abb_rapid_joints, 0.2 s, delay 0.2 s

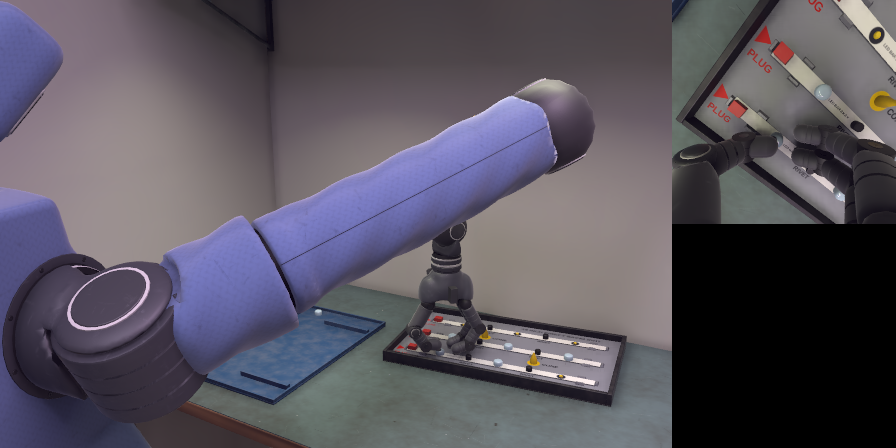R joints 117 39 -130 95 -66 19 -165, 818 -337 18, -1 1 -100, 60 -80 -1, 16, tips 0 -18 154, 15 20 160, -15 20 160. Torso joints 540. Base. Camera -411 -719 635, 86 44 -26, 44 -90 -3
MoveAbsJ [116.6,39.4,-130.2,94.7,-65.9,18.8,-165.0], vmax, fine, tool0;
g_MoveTo 15.7;
Set_thumb [0.0,-18.3,153.9];
Set_index [15.2,19.9,160.1];
Set_middle [-15.2,19.9,160.1];
Set_torso [539.6];
Set_base [0.0,0.0,0.0];

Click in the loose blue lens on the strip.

MoveAbsJ [118.9,38.7,-130.2,95.3,-67.1,19.9,-163.4], vmax, fine, tool0;
g_MoveTo 32.3;
Set_thumb [0.0,-32.7,167.0];
Set_index [15.2,21.9,159.6];
Set_middle [-15.2,21.8,160.1];
Set_base [0.1,0.0,0.0];
